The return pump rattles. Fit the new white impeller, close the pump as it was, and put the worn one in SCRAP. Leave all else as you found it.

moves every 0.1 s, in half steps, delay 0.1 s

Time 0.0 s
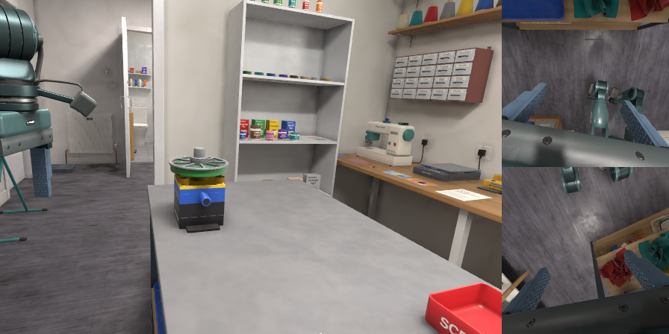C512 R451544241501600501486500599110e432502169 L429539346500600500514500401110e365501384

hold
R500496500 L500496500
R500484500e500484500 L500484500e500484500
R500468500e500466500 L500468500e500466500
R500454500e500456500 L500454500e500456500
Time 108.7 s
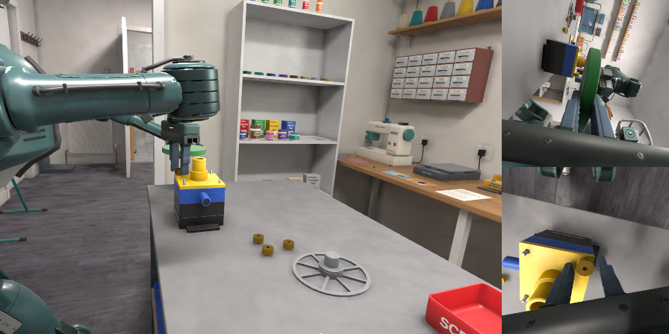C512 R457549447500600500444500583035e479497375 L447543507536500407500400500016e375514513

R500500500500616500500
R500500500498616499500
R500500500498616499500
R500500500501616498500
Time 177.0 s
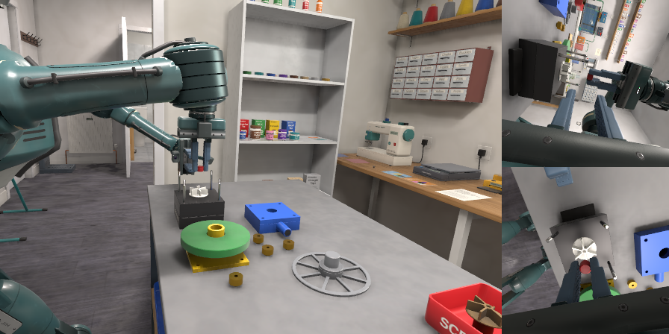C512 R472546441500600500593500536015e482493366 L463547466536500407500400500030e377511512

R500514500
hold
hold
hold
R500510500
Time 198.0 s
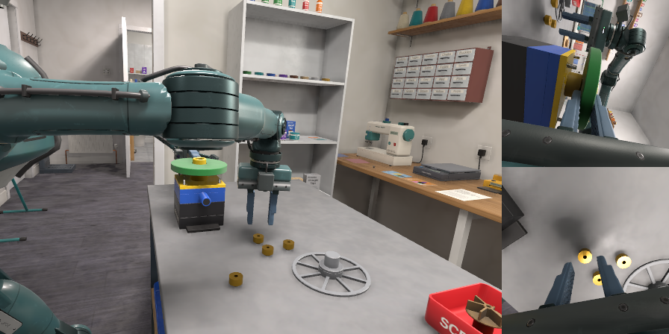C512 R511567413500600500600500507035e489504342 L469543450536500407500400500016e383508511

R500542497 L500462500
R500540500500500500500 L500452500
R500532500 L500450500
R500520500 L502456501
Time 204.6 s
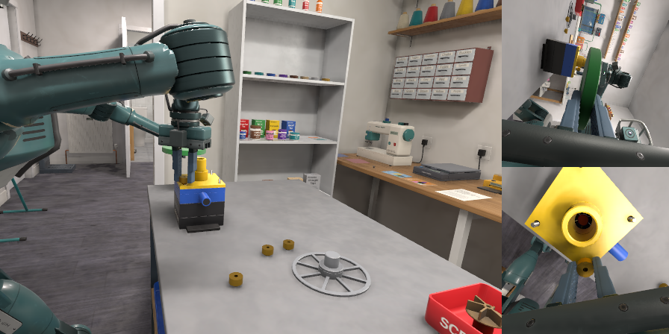C512 R465549427500600500594500466023e485489355 L447543507536500407500400500016e375514513

R499506502498624499500
R499506502498622499500
R499506502498622499500
R499506502498622499500e492476504
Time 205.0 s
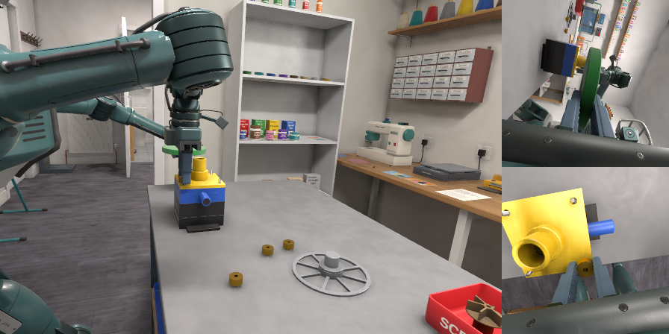C512 R465550427500600500532500405023e484485355 L447543507536500407500400500016e375514513

R499506502498622499500
R500506500498614499500
R500506500498574499500
hold
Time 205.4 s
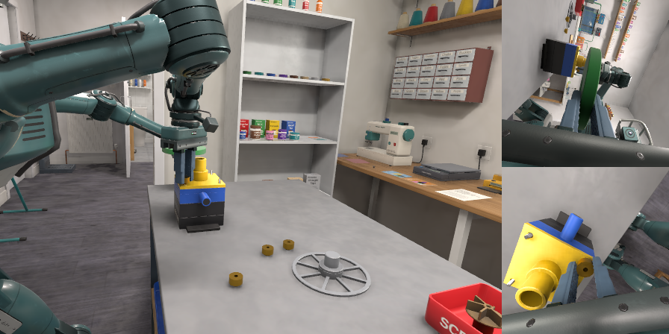C512 R465550427500600501448501415023e482481355 L447543507536500407500400500016e375514513

hold
hold
R500506503498502499512
hold
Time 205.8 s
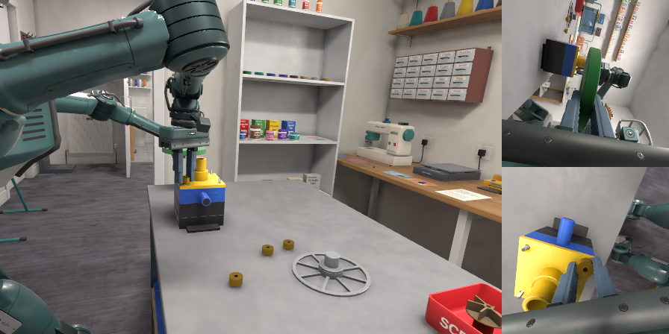C512 R465550427500600501438501422025e482480355 L447543507536500407500400500016e375514513

hold
hold
R498498499500474500500
R498498499502428501500
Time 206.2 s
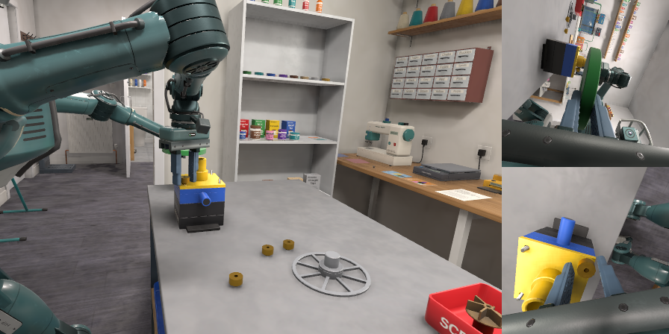C512 R465550427500600500443500418035e482481356 L447543507536500407500400500016e375514513

R500500500500396503500
R500500500500386500500
R500498500500386500500
R500498500500384500500
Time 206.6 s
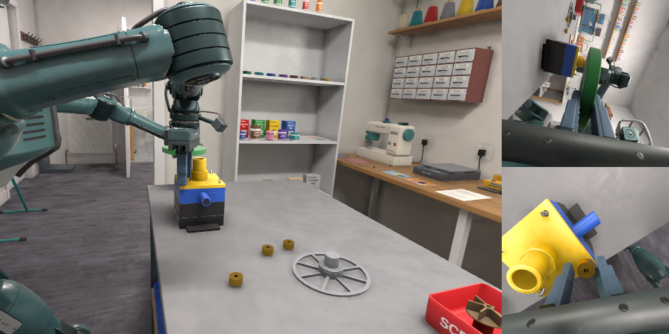C512 R465550427500600500509500400035e483484355 L447543507536500407500400500016e375514513

R501500498500384500500e503512500
R498500499500384500500
R498498499499384502500
R500498500499384502500
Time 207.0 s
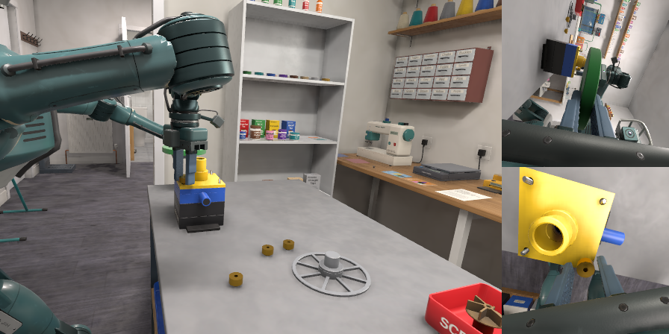C512 R465550427500600500587500451035e485488355 L447543507536500407500400500016e375514513

R502500501502386501500
R499500502502384501500e503510500
R500500500500384500500
R500500500500384500500
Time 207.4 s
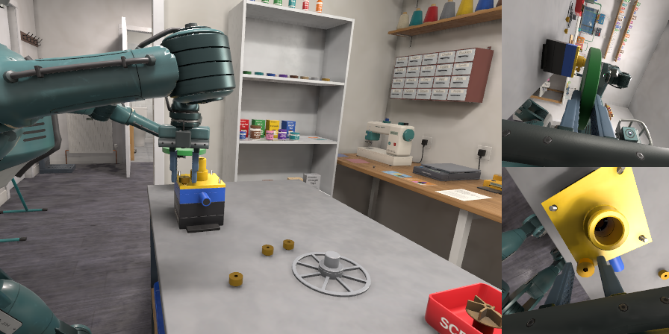C512 R465550427501600500594499534035e485491355 L447543507536500407500400500016e375514513

R500502500499384502500
R500500500499384502500
R500500500500386500500
R500500500502386501500e501506498
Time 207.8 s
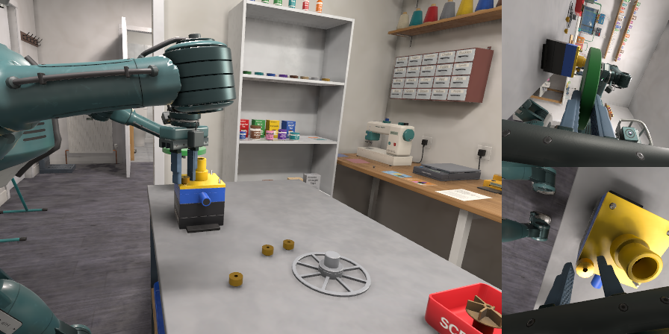C512 R465550427501600500537500593035e486494355 L447543507536500407500400500016e375514513

R500500500500384503500
R500500500499384502500
R500500500500384500500
R500500500500384500500
